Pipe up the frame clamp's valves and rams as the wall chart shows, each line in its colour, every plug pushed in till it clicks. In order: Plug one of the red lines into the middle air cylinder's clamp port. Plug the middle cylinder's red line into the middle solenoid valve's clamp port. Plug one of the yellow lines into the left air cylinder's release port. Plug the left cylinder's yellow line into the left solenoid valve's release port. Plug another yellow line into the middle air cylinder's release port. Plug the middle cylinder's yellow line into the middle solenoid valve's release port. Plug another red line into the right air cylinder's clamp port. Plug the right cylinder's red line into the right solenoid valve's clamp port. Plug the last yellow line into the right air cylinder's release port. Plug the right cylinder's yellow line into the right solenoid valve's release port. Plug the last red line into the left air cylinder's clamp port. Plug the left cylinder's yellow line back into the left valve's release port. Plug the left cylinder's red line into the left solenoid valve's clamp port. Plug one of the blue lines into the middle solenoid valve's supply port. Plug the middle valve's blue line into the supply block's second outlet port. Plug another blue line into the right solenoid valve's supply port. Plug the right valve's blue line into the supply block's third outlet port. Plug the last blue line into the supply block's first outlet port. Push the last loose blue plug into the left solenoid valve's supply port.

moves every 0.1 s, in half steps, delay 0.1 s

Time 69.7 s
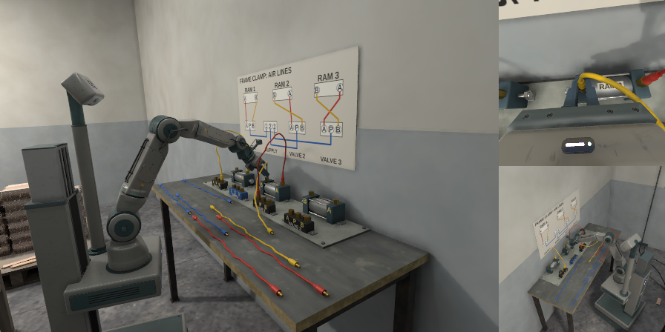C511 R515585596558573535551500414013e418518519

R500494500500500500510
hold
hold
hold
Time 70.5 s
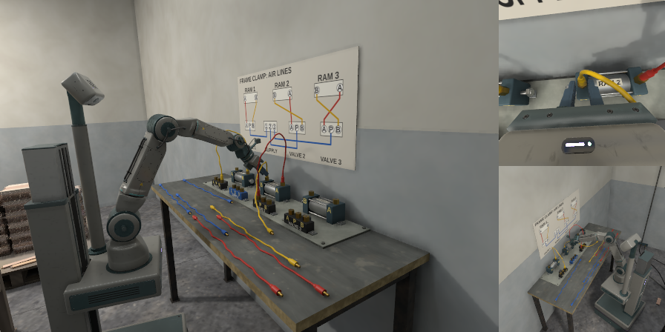C511 R512583594558573535551500414023e414516517

R413488444471490499500
R418494445460486499500
R427498444454482503500
R435498437453480504500
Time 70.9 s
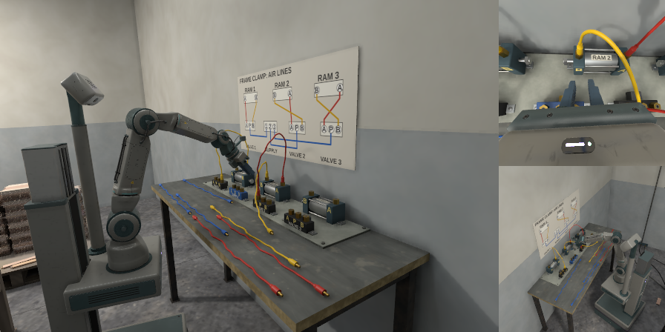C511 R494580583557578524557483420023e398509511

R449500426454480505500
R467502417453480508500
R487506411455480511500
R504506408456480513500
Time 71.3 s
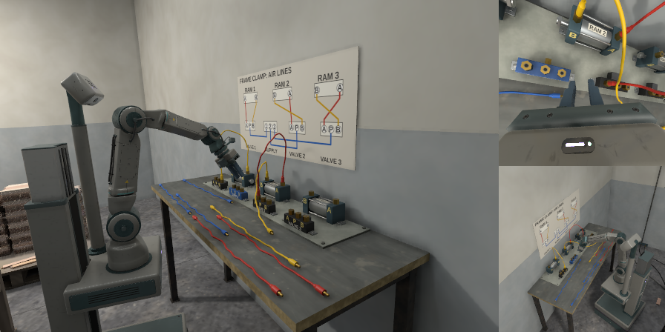C511 R483580567553585505569461439023e389507507

R516506409456480513500
R528506412457480515500
R531508414460478518500
R532508416459478521500
